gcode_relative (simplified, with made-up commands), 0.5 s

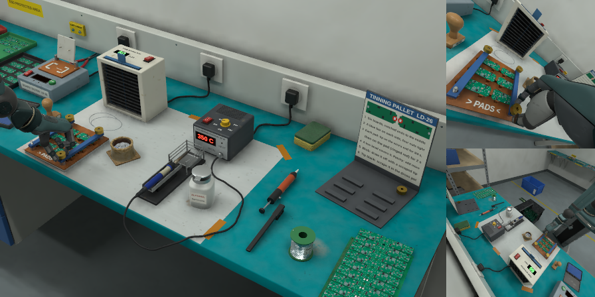R 508 9 49, 0 0 -100, 100 -1 0, 8, tips 9 30 124, 20 62 126, 7 45 70. Base. Camera 172 -1169 917, 47 65 -60, 81 -59 0

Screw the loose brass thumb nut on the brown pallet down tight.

G91 G1 X0.0 Y0.0 Z0.0 A0.0 B0.0 C0.0 S14.6
M100 (thumb) 1.2 -13.8 1.5
M100 (index) -3.3 13.7 2.2
